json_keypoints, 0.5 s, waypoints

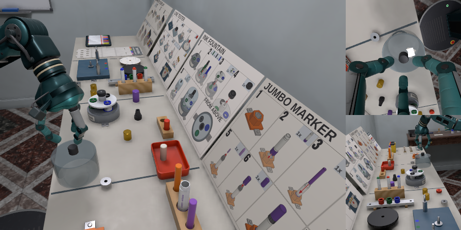R 385 -173 975, 0 0 -100, -59 81 0, 40, tips 0 -28 152, 24 14 153, -24 14 152. Camera 447 -706 1361, 31 78 -55, 94 -34 4
{"arm": {"points": [384.8, -173.1, 1095.1, 402.7, -196.8, 975.1, 367.6, -148.5, 975.2], "thumb": [0.0, -28.3, 152.3], "index": [24.3, 14.0, 152.6], "middle": [-24.4, 14.1, 152.3]}}

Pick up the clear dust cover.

{"arm": {"points": [383.6, -172.8, 1053.8, 401.6, -196.8, 933.8, 366.3, -148.1, 933.8], "thumb": [0.0, -28.5, 152.4], "index": [24.7, 13.9, 152.7], "middle": [-24.8, 13.9, 152.4]}}
